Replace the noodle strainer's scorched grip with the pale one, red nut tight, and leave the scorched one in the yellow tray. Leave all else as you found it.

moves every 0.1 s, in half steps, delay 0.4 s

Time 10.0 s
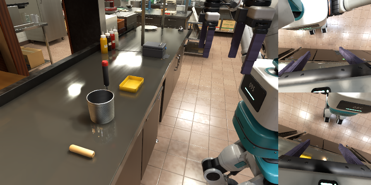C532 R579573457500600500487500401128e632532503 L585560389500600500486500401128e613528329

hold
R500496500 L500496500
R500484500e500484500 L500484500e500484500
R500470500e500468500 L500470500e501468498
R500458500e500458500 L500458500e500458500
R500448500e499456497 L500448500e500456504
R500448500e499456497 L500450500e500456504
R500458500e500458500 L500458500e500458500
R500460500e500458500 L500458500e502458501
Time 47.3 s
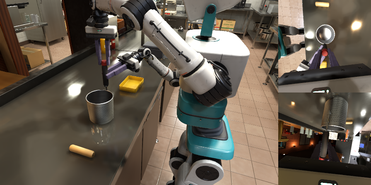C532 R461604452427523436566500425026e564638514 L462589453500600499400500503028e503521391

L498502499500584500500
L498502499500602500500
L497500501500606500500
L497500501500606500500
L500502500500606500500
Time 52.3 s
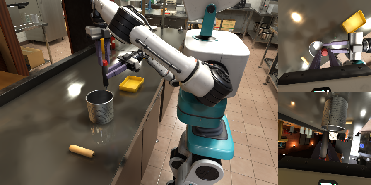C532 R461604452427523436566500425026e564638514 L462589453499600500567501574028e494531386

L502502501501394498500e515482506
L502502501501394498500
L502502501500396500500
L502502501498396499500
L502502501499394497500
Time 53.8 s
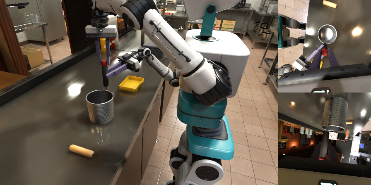C532 R461604452427523436566500425026e564638514 L462589453500600500400500493028e503521390

L499492502
L499496502
hold
hold
hold
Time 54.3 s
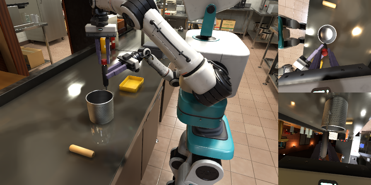C532 R461604452427523436566500425026e564638514 L462587453500600500400500494028e503520390

L500494500
L500488500
L505480496500504500500
L508478489498512499500
Re498502495 L522488476498526499500e511476470
R497512501e497504485 L536506462500542500500
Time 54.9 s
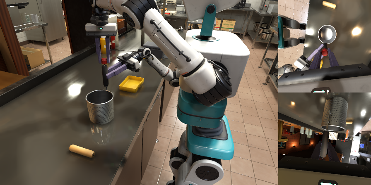C532 R461604452427523436566500425026e564638514 L462586453500600500400500494028e503520390

R499502502e488506476 L548532448500558500500
R499486502e477504470 L555556443501572498500
R499466502e464498465 L553578447499578497500
R500448500e456492463 L550592452498580499500
R500438500e447488456 L545602458498582499500
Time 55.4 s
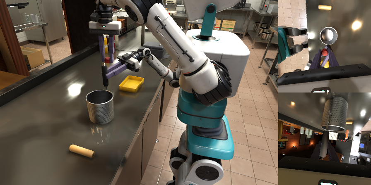C532 R461604452427524436566500425026e563639512 L469584447499600500402499519028e505515383

R500434500e439482452 L538606463501582498500
R500434500e437474462 L533610468501580498500
R500432500e437468464 L532610469500580500500
R500432500e440462477 L531610471500580500500
R498434499 L528608472500576500500
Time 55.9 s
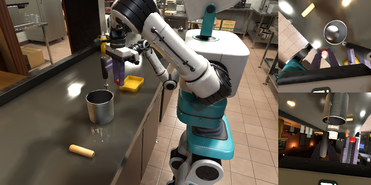C532 R461592452428526436566500425026e553638502 L482608434500600500442500581028e501518365

R498446499 L523604478500566500500
R500462500 L517594484500552500500
R502480501 L512578490500532500500
L506562494500516500500
L502544496500508500500
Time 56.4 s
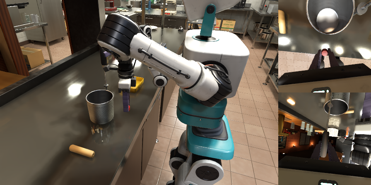C532 R461574452427526436566500425026e537629495 L490638426500600500512500599028e491531361

L501530498e490524502
L500516500e491524495
L498508499502498501524e495518493
Le498508492
L500502500500500500500
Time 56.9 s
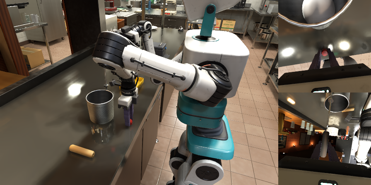C532 R461571452427526436566500425026e533625496 L492656424500600499534500594028e486542364

hold
hold
hold
hold
hold
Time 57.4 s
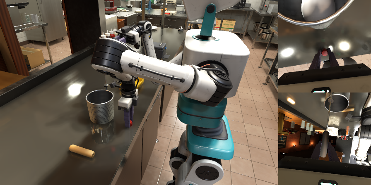C532 R461571452427526436566500425026e533625496 L492657424500600500534500594032e485546363

R503500511505500498500 L498492499
R507502524514500496500 L498484499
R517512541522498493500 L492474494
R523524555532496490500 L484466483501500503518
R526540566541496488500 L468466467502500505500
R528556571546494486500e507466581 L451470451502500508500e514496426
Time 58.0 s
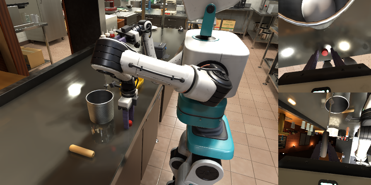C532 R462571454428528437566502425026e533624497 L492656423500600500534500594052e485546363

R528570571550492483500e528464605 L432478432503500511500e518516403
R528578571549490481500e544458617 L420486421503500511500e524534391
R530580571546488481500e554452611 L414490416505500512500e530542392
R530580571545486479500e557446598 L411490412504500514500e541544402
R530578571544486478500e551438584 L411490412503500515500
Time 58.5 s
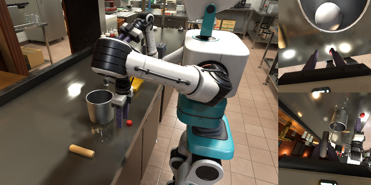C532 R468581471434556449570521432026e531616513 L483648415495600502534500594067e488542351

R530578571544484478500e547438570 L413490413503500515500
R531578573543482475500e542438557 L420490424504500514500e540532442
R531576573541482474500e534440543 L433492435503500511500e532532456
R532574571539482473500e527442535 L451494451501498507500
R534574572538482471500e514456521 L470496471500498504500
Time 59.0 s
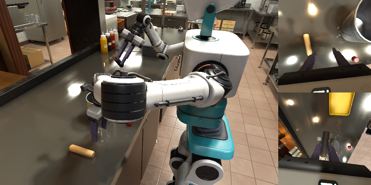C532 R476603490453584474583532453026e545602541 L460645391483598507534500594070e497552323

R533572574535482469500e507464513 L487498486500500504500
R532570571533480468500e499468506 L496500495
R528562562531482471500e495480502
R524552553527486476500e491480500
R518536539520490484500
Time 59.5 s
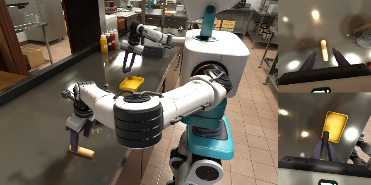C532 R485625510479598502596521480026e553587552 L446643378476597509534500594070e504557313

R511522526512492490500
R506512510506496494500
L500500500
hold
hold
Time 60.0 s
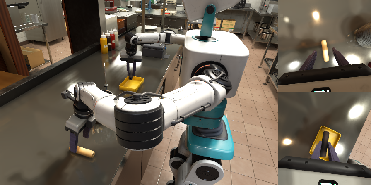C532 R491638524499597523600502495026e552581553 L446643377475597509534500594070e505558313

R500506496 L500510500
R502514492 L500520500500498500500
R503528490500498500500 L499536502
R502540492 L499546502500498500500
R501546494 L500548500
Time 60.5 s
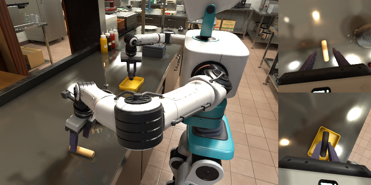C532 R492639525501597526600500497026e551582553 L446643377475596509534500594070e505558313

R501548498 L500540500
R500542500 L500526500
R499532502 L500512500
R500520500
R500510500500500500526 L500502500500500500460
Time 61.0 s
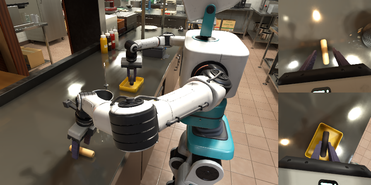C532 R493649523501597526600499498026e551585552 L446654378476597508533500595070e502561314

R500508500502500501500 L500502500500500500460
L500502500500500500460
L500500500
L500498500500500500460
L500498500500500500470
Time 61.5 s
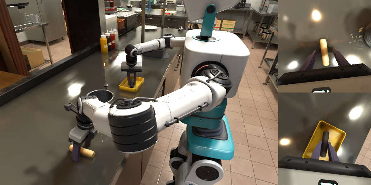C532 R492655524501597525600500498026e552588552 L446657378475597508533500594070e501562315

hold
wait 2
R501492498 L500492500
R501482498 L500482500
R501468498498498499500 L500468500
R500458496499492497500 L500456500503496499500
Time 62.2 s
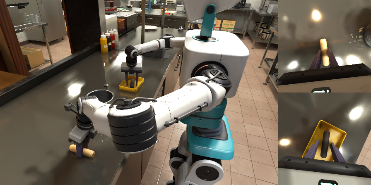C532 R492656524500597526600500498052e552588552 L446657378475597508533500594026e502562315

R500456484498478495500 L500440504510486498500e516480488
R500458470498462490504 L502430508518476496500
R499470454497440485500 L501420512530462495500
R498480440497420480500e466478484 L500416516539450496500
R500488432495408479500e466470484 L500414518545442492500
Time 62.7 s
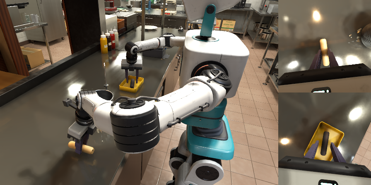C532 R493649523500597526600499501052e552586552 L445650378475596509532499595026e503561313

R500492428493404478500e462478478 L499412520550438488500
R501494426493402478500e460492472 L500410521552438483500
R499496425495402479500e462494473 L500410521553438481500
R498496427494400481500 L502410526553442476500
R501498426494400481500 L504410531555444473500
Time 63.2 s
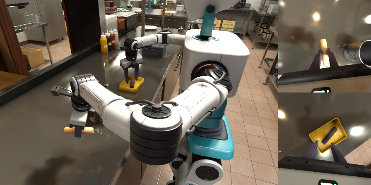C532 R492642510500597523580487559056e544580549 L446628381472592527493470595026e513559306

R500498428495400484500 L505414537555448468500
R498498427495400484500 L505416541557450465500
R498500427494400486500 L507418547557454460500
R501502426494400486500 L508420549558458459500
R501504426493400487500 L509418552557460456500
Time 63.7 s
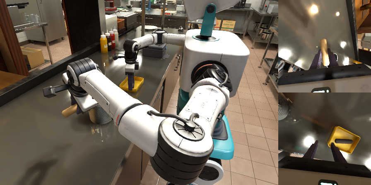C532 R492640489500598517496483598056e533578540 L446603388466578553438439550026e522561299

R498506427493400487500 L509418550557464453500
R498506427494400490500 L508426545552470457500e502490501
R501506426494400490500 L506438535545476463500
R501508426495398493500 L505456525533484472500
R498510427495398493500 L503472515521490482500
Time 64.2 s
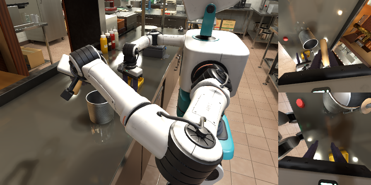C532 R492641469500599512416493554056e524578529 L448581401463556574410460486026e524561298

R500510428494398494500 L501486507511494492500
R500510428494400494500
R500512428495400497500 L500500500
R500512428495400497500
R500512436495410497500
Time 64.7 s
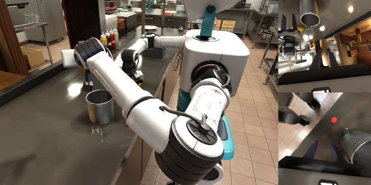C532 R492643449500600507408503462056e516578515 L450566409462539584409499459026e524559299

R500510445496424500500
R500506462496444500500
R500504475497464501500
R499502488497484501500
R499500497500496500500
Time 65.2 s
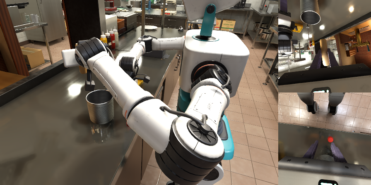C532 R492646430500600502475502403056e511579501 L450565410461538584409500458026e524559298

hold
hold
R502508501
R504516500
R504526500
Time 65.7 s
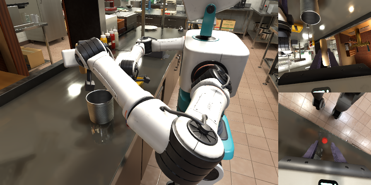C532 R492647423500600500505500400056e511579496 L450565410461538584409500458026e524559298

R504534500
R503534499
R500528500
R500520500
R500512500500500500460
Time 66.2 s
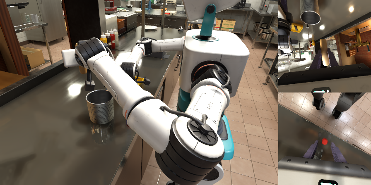C532 R493650424500600500505500400056e511580496 L450565410461538584409500458026e524559298

R500504500500500500460
R500500500500500500460
hold
hold
R500500500500500500465
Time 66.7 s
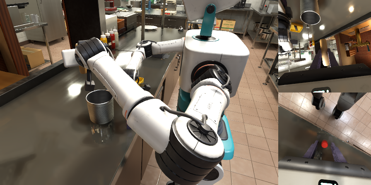C532 R493657424500600500505500400056e511584496 L450565410461538584409500458026e524559298

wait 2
R500498500
R500492500
R501482503 L501500503
R503466511500504500500 L503500511
R508450523500508500500 L507502522
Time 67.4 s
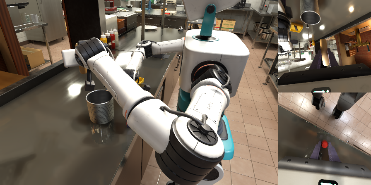C532 R493657423500600500505500400028e511584496 L450565410461538584409500458026e524559298

R517436541500514500500 L510502541
R522430557500520500500 L512500558
R521438559501520498500 L513500561e474464523
R517450552501518498500 L513502557e484442526
R513454548501516498500 L513502552e497414532
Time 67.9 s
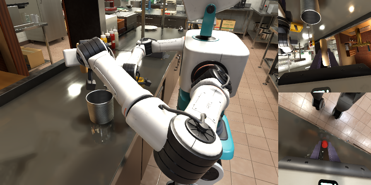C532 R494651425500600500503500400028e511580499 L450565411461538584409500458026e523559299

R512450554501518498500 L514500555e502396544
R510434571500524500500 L516500572e499380570
R504420586500530500500 L518504589e495376595
R494416592501532498500e546448567 L519506592e496392606
R483416591501532498500e548438559 L517506584
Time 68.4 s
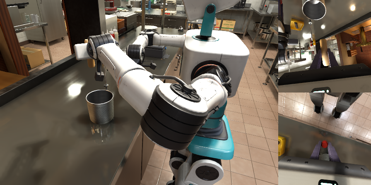C532 R498635439499600500486500401028e515572514 L453566426462538584409500459026e518545306

R474414588501532498500e551432550 L513510566
R469418583501530498500e547436539 L510516549e488474557
R468428573501526498500e541440524 L507520529
R468442560500522500500e533452515 L503520511
R476460541502516501500 L502516501
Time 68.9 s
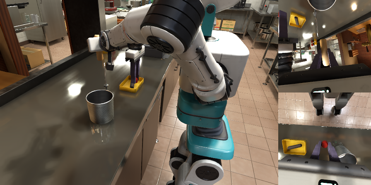C532 R498613463499600500459499409028e526560532 L458567450461538584409500458026e517515331

R487476525502510501500 L502510501
R494488511
R498496504 L500502500
hold
hold
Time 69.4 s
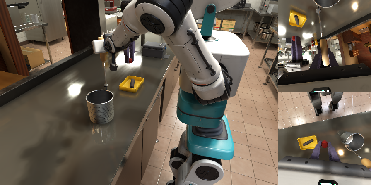C532 R490595481500600499439500421028e536547538 L460572457461538584409500458026e514512340

hold
hold
L502500501e497504496
Le497504496
L504500502
L504498502
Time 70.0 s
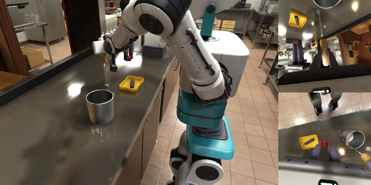C532 R490594482500600500438500422028e536546538 L460573457462538584409500458026e514512340

hold
hold
hold
hold
hold
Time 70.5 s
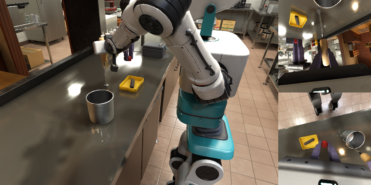C532 R490594482500600500438500422028e536546538 L461572457461538584409500458026e514512340

hold
L499502502e495506497
L497506501e490508497
L497508501e492508498
L498510499e492508498
L500510500e492506498
L500510500
L500512500
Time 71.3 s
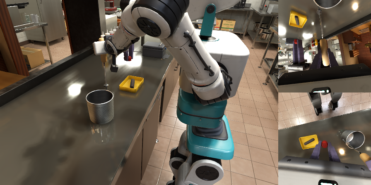C532 R490594482500600500438500422028e536546538 L460573458462538584409500458026e513513339

L499512502
L499510502
L501510503e492510498
L502510501e489512494
L500508500502500501500
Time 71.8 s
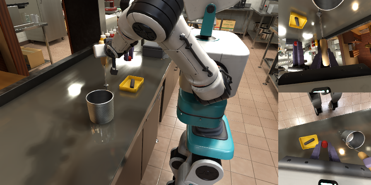C532 R490594482500600500438500422028e536546538 L460576458462538584409500458026e511515339

L501508498504500502500
L502508496507500504500
L502506496510500503500e481536476
L503504495510500503500
L501504494509500505500
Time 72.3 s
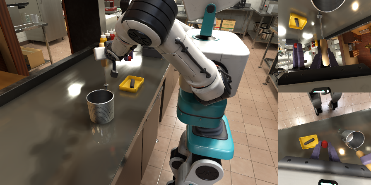C532 R490594482500600500438500422028e536546538 L460579458461537584409500458026e509517339

L503506495509500505500
L502504496507500504500
hold
hold
R493496496500494500500 L500512500
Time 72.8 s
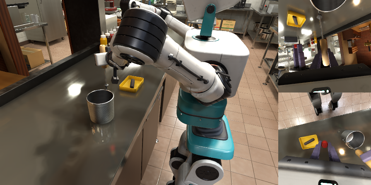C532 R490594482500600500438500422028e536546538 L461580457460528587409500458026e504525334

R483492493500486500500e494482486 L501528498
R468484488500476500500e488472476 L501544498e472548492
R458478482500466500500e478480465 L500556500
R447474476502458501500e468482454 L498560499
R439472474501452503500e468474445 L500560500e474562493
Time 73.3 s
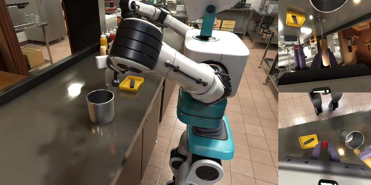C532 R489593482500600500440500420028e536546538 L461583456460526588409500458026e502529332

R435472472501448503500e468478440 L501554498
R434478471501448503500e464490436 L501550498
R432484471499448502500e461496429 L500538500
R429490471499450502500 L500528500
R437496473501454503500 L501518498
